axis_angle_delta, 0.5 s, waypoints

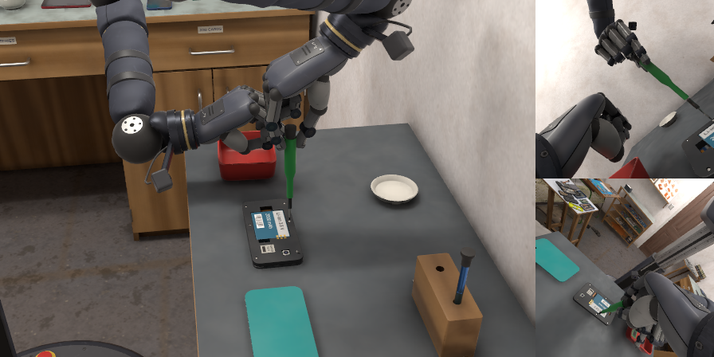R 484 -79 1022, -5 4 -100, -95 -32 4, 1, tips 15 37 124, 15 62 125, 7 45 63, -10 43 56, -22 42 51. L 474 34 961, 83 26 -49, -51 2 -86, 0, tips 21 -44 81, 17 -48 124, 6 -44 74, -10 -40 66, -23 -38 60. Base. Camera 509 -868 1489, -6 83 -56, 100 7 -1

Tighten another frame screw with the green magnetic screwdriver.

right position: 0.0 0.0 -0.4; gripper: 0.0; thumb: 0.2 1.8 -0.7; index: 0.3 -1.8 -0.6; middle: 0.0 0.0 0.0; ring: 0.0 -0.1 0.0; little: 0.1 -0.1 0.1
left position: 0.0 0.0 0.0; thumb: 0.0 0.0 0.0; index: 0.0 0.0 0.1; middle: 0.0 0.0 0.1; ring: 0.0 0.0 0.0; little: 0.0 0.0 0.0
base: 0.0 0.0 0.0
